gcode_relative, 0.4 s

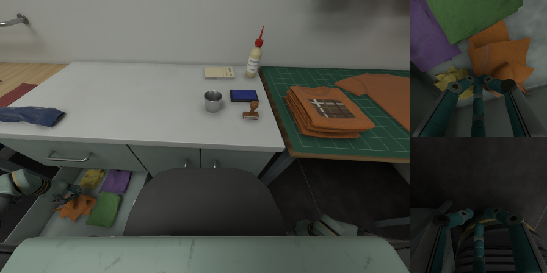R 132 -418 -20, 0 0 -100, -87 50 0, 24, tips 0 -20 147, 18 10 146, -17 10 147. L 296 633 59, 14 -7 -99, -99 5 -14, 0, tips 0 11 147, 5 -3 148, -5 -4 148. Base. Head 0 52. Camera 97 0 762, 62 0 -79, 0 -100 0

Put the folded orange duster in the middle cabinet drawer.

T1 G91 G1 X0.0 Y0.0 Z0.0 A0.0 B0.0 C0.0 S24.1
T2 G91 G1 X10.1 Y0.4 Z-23.2 A0.7 B-4.4 C0.0 S17.3
